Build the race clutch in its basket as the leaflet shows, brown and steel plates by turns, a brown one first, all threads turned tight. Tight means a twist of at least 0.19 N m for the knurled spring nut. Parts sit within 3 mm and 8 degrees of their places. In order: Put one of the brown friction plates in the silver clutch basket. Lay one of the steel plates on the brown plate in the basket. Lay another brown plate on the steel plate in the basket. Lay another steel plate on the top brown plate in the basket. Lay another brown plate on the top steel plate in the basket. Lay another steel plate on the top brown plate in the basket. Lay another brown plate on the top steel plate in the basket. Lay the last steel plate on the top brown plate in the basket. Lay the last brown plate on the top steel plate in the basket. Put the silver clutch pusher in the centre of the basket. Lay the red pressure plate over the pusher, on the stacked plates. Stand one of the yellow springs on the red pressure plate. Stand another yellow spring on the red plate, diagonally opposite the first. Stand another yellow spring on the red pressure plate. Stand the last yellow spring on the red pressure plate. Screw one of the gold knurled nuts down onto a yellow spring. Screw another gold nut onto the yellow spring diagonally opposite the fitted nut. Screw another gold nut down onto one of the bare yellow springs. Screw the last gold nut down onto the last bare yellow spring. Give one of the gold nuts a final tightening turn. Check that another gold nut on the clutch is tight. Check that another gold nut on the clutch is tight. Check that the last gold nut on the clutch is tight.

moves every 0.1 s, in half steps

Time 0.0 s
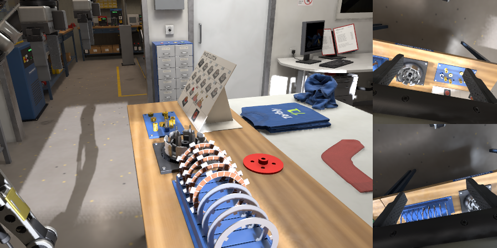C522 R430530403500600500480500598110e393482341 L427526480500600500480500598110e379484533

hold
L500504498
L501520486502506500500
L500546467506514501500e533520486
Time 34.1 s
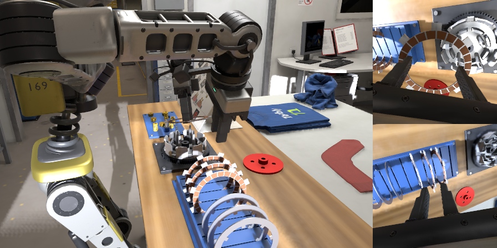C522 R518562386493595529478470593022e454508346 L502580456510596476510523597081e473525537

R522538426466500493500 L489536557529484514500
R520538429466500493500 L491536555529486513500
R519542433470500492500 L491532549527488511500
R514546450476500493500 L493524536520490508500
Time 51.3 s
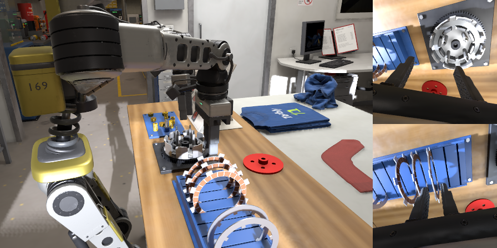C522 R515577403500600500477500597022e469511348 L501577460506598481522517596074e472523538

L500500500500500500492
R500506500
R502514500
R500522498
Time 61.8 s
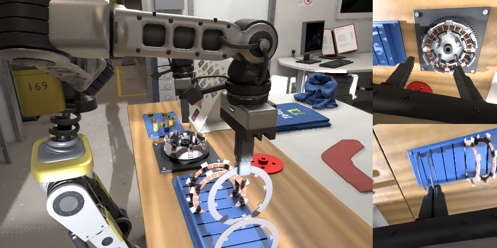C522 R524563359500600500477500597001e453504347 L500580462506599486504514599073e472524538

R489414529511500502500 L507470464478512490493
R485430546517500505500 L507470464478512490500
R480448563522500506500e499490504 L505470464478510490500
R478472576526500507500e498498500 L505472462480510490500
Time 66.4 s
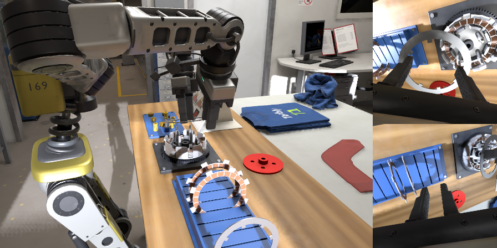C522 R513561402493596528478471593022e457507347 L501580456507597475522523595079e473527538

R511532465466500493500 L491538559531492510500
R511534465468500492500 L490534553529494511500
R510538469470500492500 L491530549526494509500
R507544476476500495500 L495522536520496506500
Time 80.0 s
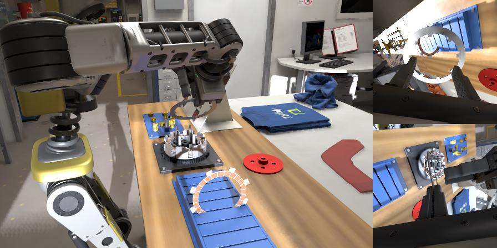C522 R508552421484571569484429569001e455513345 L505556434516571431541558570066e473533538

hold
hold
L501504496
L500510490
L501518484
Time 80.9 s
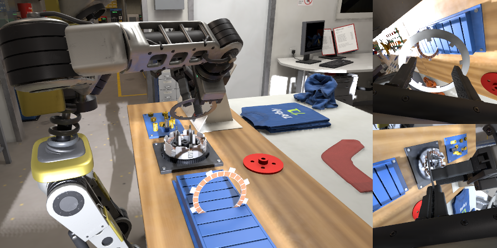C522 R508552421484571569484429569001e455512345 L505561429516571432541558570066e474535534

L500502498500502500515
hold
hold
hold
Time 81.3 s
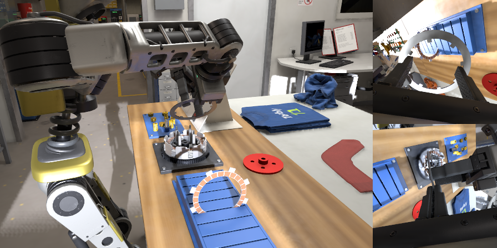C522 R508552421484571569484429569001e455512345 L505562429516571431541558570079e474535534

R500500500500500500521
L500500500
hold
hold
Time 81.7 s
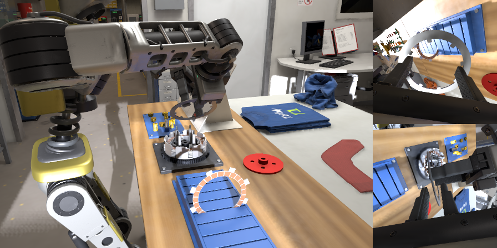C522 R508552421484571569484429569022e455512345 L505562429516571432541558570079e474535534

R500498498 L498500502
R502492491 L498504509502498502500
R505488483498500498500 L497510517509496504500
R508490470491500498500 L496520529517496505500
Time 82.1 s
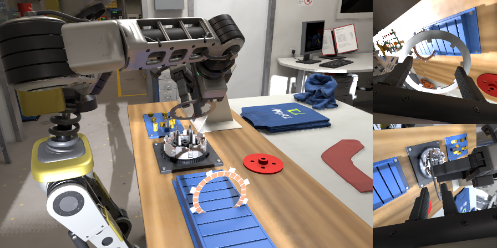C522 R508550418485572568484431570022e455512345 L505563431515575435539556573079e474534534

R512498457483500495500 L495530544522494508500
R515512452475500495500e497482505 L492536553526494509500
R515526452470500494500 L493538556531492510500
R514532450466500493500 L491538559533492510500
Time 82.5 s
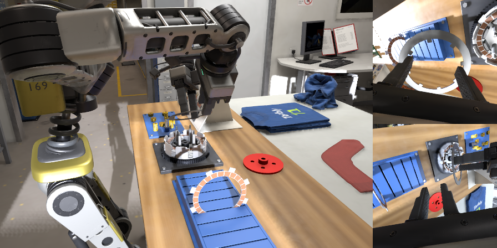C522 R511554408488584552481446582022e454509345 L503571443513587453531541586079e473531537

R514534450465500491500 L491538559531492510500
R515534452465500491500 L491538559531492512500
R515534452466500493500 L491538559531492512500
R515532452466500493500 L491538559531494510500
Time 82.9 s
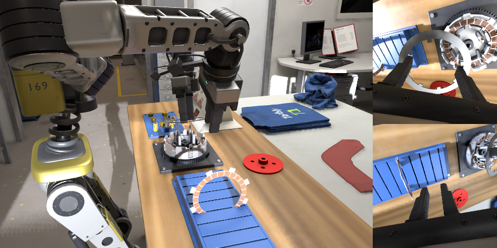C522 R515561397494596529479470593022e455506347 L501580456507597475523523595079e473527537

R515532452466500493500 L491538559531494510500
R515536454466500493500 L493534555531492510500
R514538456470500492500 L493532548526494509500
R510544467476500495500 L495524536520496506500
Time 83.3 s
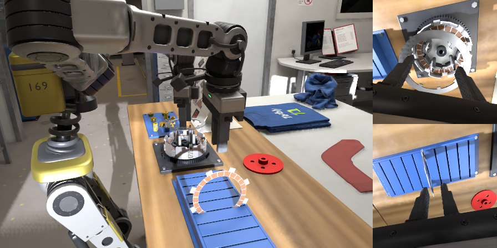C522 R518569387499600506478494597022e456503348 L500587467501600496518504598079e473526537

R506548478485500495500 L496514523513496504500
R504542489491500498500 L498506511
R501528496
R500514500
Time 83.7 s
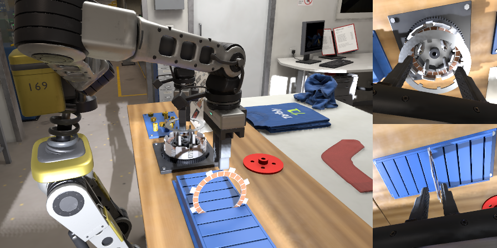C522 R518577385500600500478500597022e459503348 L499589469500600500516500599079e473526536

hold
hold
R500506500 L500508500
R500514500 L500520498
R500524502 L498536498500502502500
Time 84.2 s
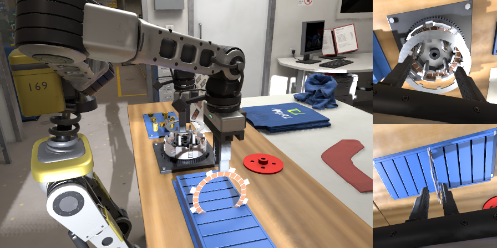C522 R519578385500600500478500597022e459504348 L499591469500600500516500599079e473527536

R500530502 L498544498
R500526502500498500500 L500544500
R500518500 L500538500
R500508500 L498526500
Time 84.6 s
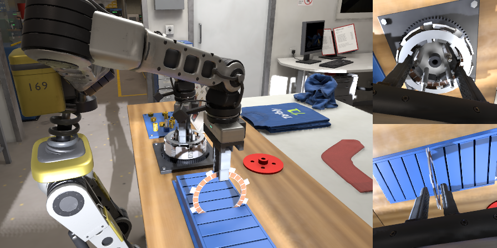C522 R519584385500600500477500597022e461505348 L499600469499600500517500599079e473532535

R500502500 L500514500
hold
hold
R500500500500500500478 L500498500502502500495
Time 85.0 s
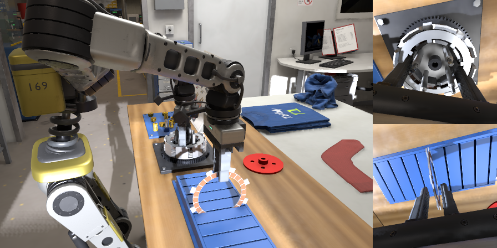C522 R519584385500600500477500597022e462505348 L499602469499600500517500599079e473533535

hold
L500500500500500500500
hold
hold
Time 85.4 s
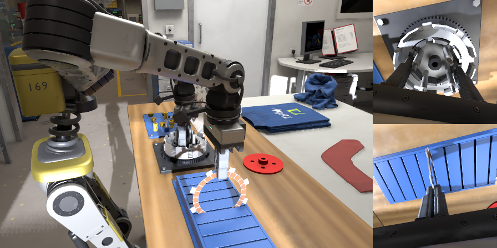C522 R519584385500600500477500597002e462505348 L499602469499600500518500598074e474533535

L500490500
L500478500
R500494500 L500460500
R500488500 L500444498
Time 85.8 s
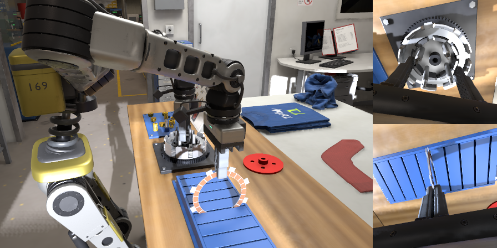C522 R519583385500600500477500597002e461505348 L499595469500600500518500598074e473530535

R500476500 L501436494496500499500
R500466500502500500500 L503436485491502496500
R500452500 L505444475485504495500
R498442502504500501500 L505452466478506494500
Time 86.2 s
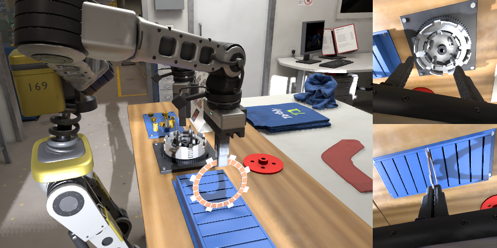C522 R519575385500600501477499597002e459504348 L500582465502600492520508598074e473525537

R495436507511500504500 L506460460476506493500
R494434511519500504500 L505464456474506491492
R491440518528500507500 L507464456472506491500
R489448527532500508500 L507464456472506491500e498502509
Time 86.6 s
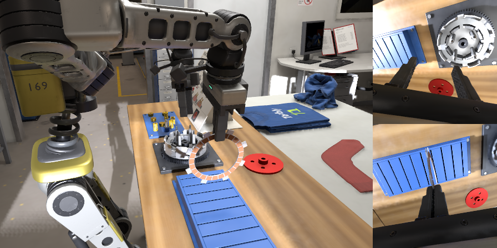C522 R517561389496598518477482596002e454503348 L501574456508596472525526593066e472525539

R487460539532500508500 L507464456474506491500
R484472550532500508500 L507464456474506491500
R482480561535500509500 L507464456472506491500
R481484567535500509500 L507466456471506489500
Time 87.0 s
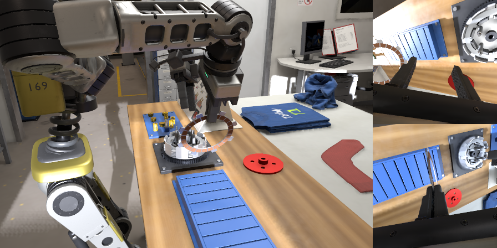C522 R513555400490590542479457588002e453506346 L503566446512587452532542585066e472527539

R482488571535500509500 L507464456471506489500
R480488571534500507500 L507464456474506491500
R481490567532500508500 L506468460476506493500
R484492560530500506500 L505472466478506494500
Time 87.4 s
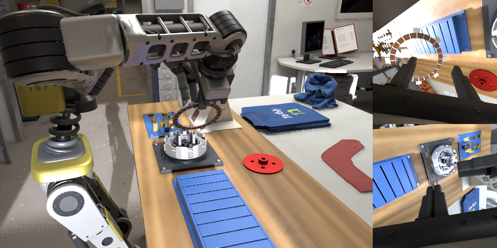C522 R509553415485577562482436575002e455510345 L504559437515575436539555574066e473530539

R489492545522500506500 L504482477485504495500
R491494528513500504500 L503488485491502496500
R496498513506500501500 L500494492
R499500504
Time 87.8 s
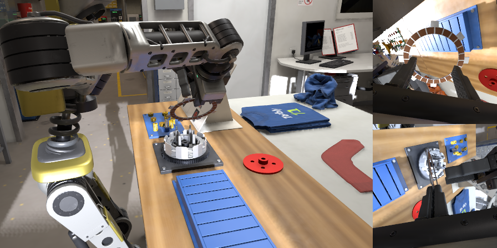C522 R508552421484571569483429569002e455512345 L505556434516571431541558570066e473532538

hold
hold
L501506496
L502510489
L502518481498498500500
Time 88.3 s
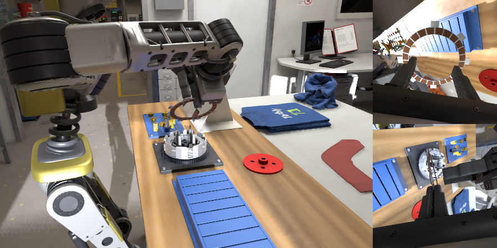C522 R508552421484571569483429569002e455512345 L505557433516571432541558570066e473533537

L504522477
L502520481
L502512487500500498500
L500506492
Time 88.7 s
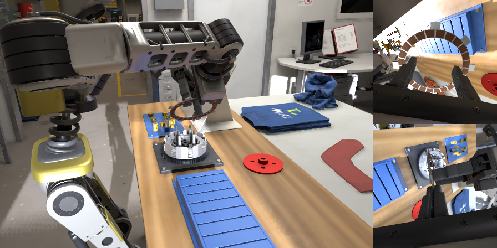C522 R508552421484571569483429569002e455512345 L506561429517570431540559570066e474535534

L499502496500500500517
hold
hold
L500500502
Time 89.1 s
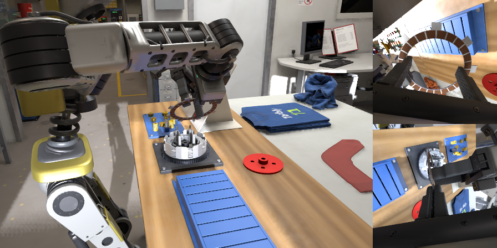C522 R508552421484571569483429569002e455512345 L505562428517570431540559570081e474535534

R500500500500500500520
hold
hold
hold
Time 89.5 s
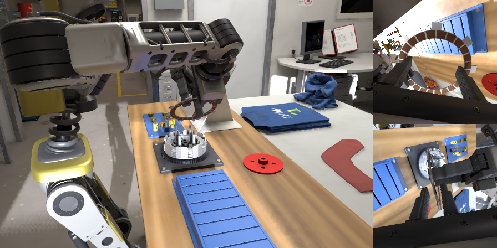C522 R508552421484571569483429569022e455512345 L506562429517570431540559570081e474535534

R502498498
R505494493 L500504508504498501500
R510492490498498498500 L497512517509496504500
R526500497491496496500 L494522532516492507500
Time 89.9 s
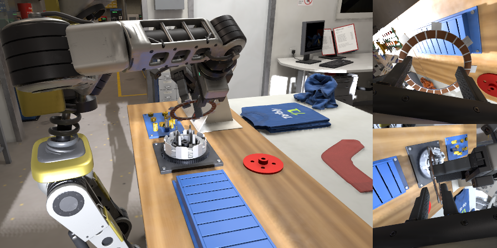C522 R509551419484572567482431570022e456513345 L505564431517574435538556574081e474534534

R542514508485494495500 L493530546522488510500
R556536525478492492500 L495534554527486513500
R563554540473490489524 L493538556529486514500
R566560544473490489500 L491538555529486514500
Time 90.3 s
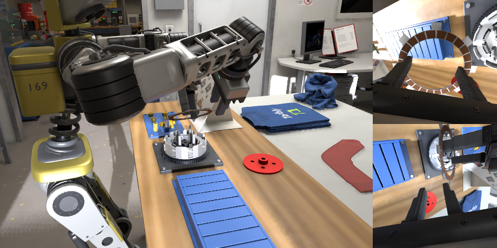C522 R522559425484583553473445579044e475525348 L503571443515587453524543587081e473530537

R568560543475492489500e608618560 L491536555527486513500
R569560547475490487500e597594576 L491536555527486513500
R569560551471488487500e589568586 L491538557529486513500
R569562549471490487500e577550591 L493538558531484514500
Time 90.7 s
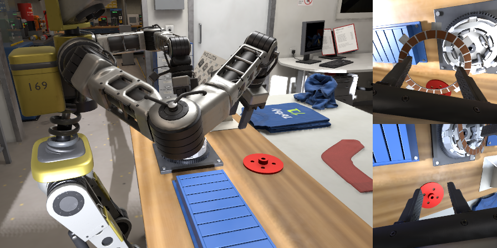C522 R537573436488593534463464586046e497546364 L501580455510596474511525596081e473527538

R569562547471490487500e565536589 L491536559529484514500
R569562547471488487500 L491536555527486513500
R571562549471488486500 L492532551527488511500
R568564545473488487500 L493524538520490510500
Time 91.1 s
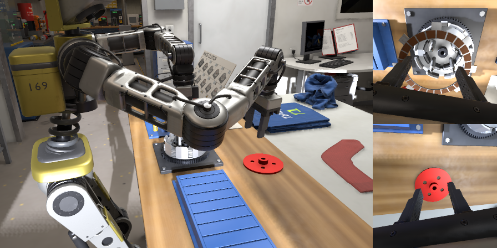C522 R552586446495599513454486588046e509553384 L500587467502600495499505600081e473525537

R561566541475490489500 L495516525514494507500
R547568529482492489500 L496510513
R530568518488494492500 L499504504502498502500
R516556507493496495500
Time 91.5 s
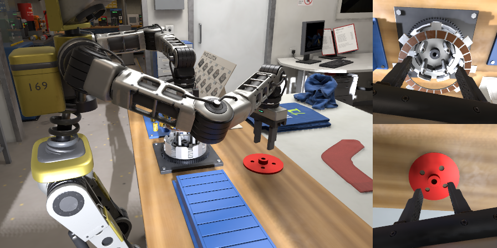C522 R560601452499600501450499586046e514556398 L499589469499600499496501600081e473526536

R506538501
R500520498
R500506498
hold
hold
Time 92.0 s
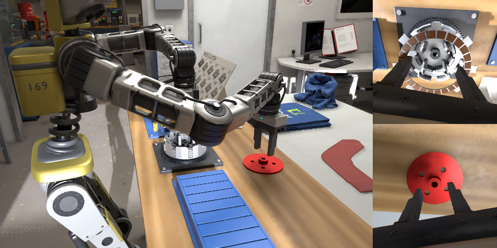C522 R561605452500600500449500586046e513558398 L499589469499600499496501600081e473526536

L500508500
R500500500 L500520500502502498500
L500536500
L500546500
